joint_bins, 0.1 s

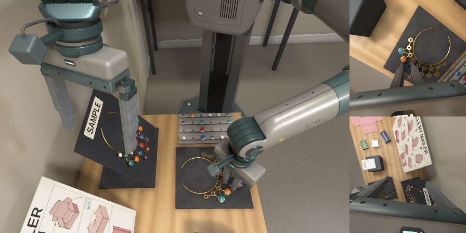R joints 102 0 -67 41 71 -103 38, 809 -30 352, 25 0 -97, 0 -100 0, 128. L joints 99 34 -119 89 98 -67 27, 662 229 17, 0 0 -100, -43 -90 0, 21. Torso joints 707. Base. Camera 961 211 697, -55 -28 -79, -40 91 -5

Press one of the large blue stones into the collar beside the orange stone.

128 128 128 128 128 128 128 255 129 128 128 129 128 127 128 62 128 128 128 128
